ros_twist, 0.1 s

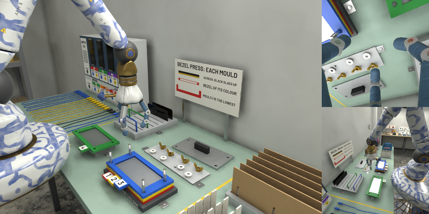R 431 -23 113, -1 0 -100, 75 67 -1, 70, tips 0 -50 147, 34 20 147, -35 20 147. Base. Camera 96 -732 473, 51 78 -35, 83 -55 -2

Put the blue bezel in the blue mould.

twist: {linear: {x: 0.071, y: 0.211, z: 0.004}, angular: {x: 0.01, y: 0.01, z: -0.70}}
gripper: {position: 0.049}
thumb: {thumb_x: 0.000, thumb_y: 0.045, thumb_z: 0.000}
index: {index_x: -0.030, index_y: -0.017, index_z: 0.000}
middle: {middle_x: 0.030, middle_y: -0.017, middle_z: 0.000}
cmd_vel: {linear: {x: 0.000, y: 0.000}, angular: {z: 0.00}}
